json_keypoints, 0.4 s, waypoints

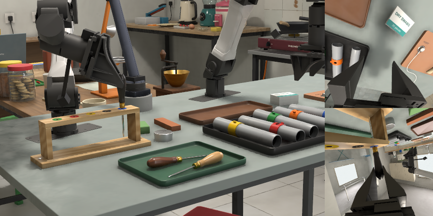R 270 -283 151, 70 62 -35, -66 75 -1, 21. L 396 297 107, 0 3 -100, 1 100 3, 75. Camera 1217 -1056 370, -70 67 -22, 70 72 -3
{"right": {"points": [185.3, -356.9, 192.6, 283.2, -297.7, 151.0, 256.3, -267.4, 150.7]}, "left": {"points": [396.6, 293.2, 226.8, 396.8, 344.3, 108.2, 395.8, 249.3, 105.4]}}

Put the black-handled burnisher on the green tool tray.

{"right": {"points": [194.3, -354.9, 284.4, 286.6, -292.2, 237.7, 265.9, -269.7, 237.0]}}
